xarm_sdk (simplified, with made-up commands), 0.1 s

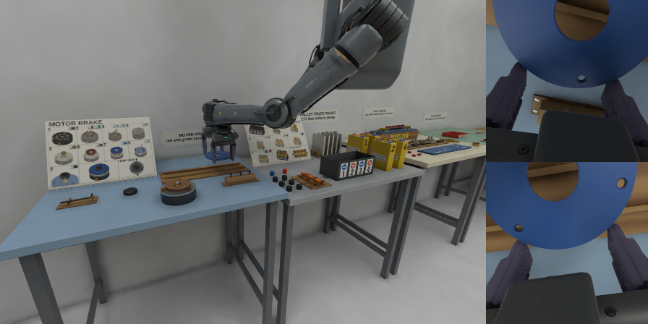R 578 -166 938, -5 8 -100, 85 52 0, 80. L 508 -53 930, 5 -8 -100, -85 -53 0, 79. Base. Camera 318 940 1238, 9 -95 -31, -100 -10 0
right.set_servo_cartesian([578.4, -166.2, 937.9, 179.8, -5.5, 121.6])
right.set_gripper_position(724)
left.set_servo_cartesian([508.4, -53.4, 930.5, 179.9, -5.5, -57.9])
left.set_gripper_position(719)
base.move(0.0, 0.0, 0.0)

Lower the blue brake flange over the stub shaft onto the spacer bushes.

right.set_servo_cartesian([574.6, -158.6, 936.8, 179.8, -6.9, 122.4])
right.set_gripper_position(698)
left.set_servo_cartesian([511.8, -59.9, 936.0, 179.9, -7.1, -57.6])
left.set_gripper_position(695)
base.move(1.8, -5.7, 1.0)
